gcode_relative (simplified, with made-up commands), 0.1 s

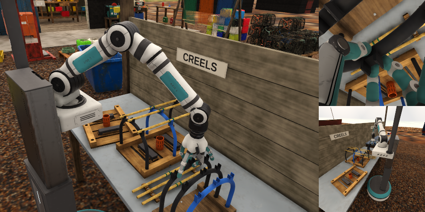R 349 -510 283, 1 6 -100, 11 99 6, 14, tips 0 -15 145, 96 -31 141, 8 13 145, -8 13 145, -96 -31 142. Base. Camera -328 -1001 967, 62 64 -45, 73 -68 3

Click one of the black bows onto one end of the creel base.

G91 G1 X-0.2 Y0.7 Z14.8 A0.0 B0.0 C0.0 S18.4
M100 (index) -2.4 0.7 0.3
M100 (little) 2.3 0.7 0.3
